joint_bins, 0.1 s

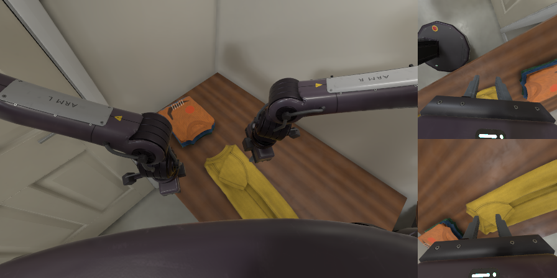R joints 100 47 -122 121 -60 -14 63, 408 -174 150, 15 3 -99, -98 -12 -16, 37. L joints 98 26 -120 128 -65 -20 105, 336 85 150, 17 -1 -99, 98 12 17, 36. Torso joints 824. Base. Camera 124 -6 720, 52 -4 -85, -8 -100 0

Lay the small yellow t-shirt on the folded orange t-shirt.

126 124 128 120 131 133 116 97 124 123 131 118 129 131 131 97 128 128 128 128
